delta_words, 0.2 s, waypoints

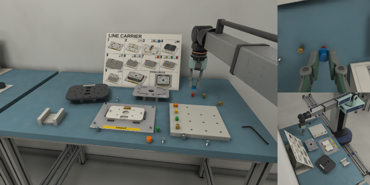R 263 353 763, 0 100 1, -97 0 25, 16. Base. Camera 1279, 0 46 89, 100 0 0

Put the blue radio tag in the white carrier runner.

R left 85 near 76 tipnear 1 cw 1 close 8 B500500500
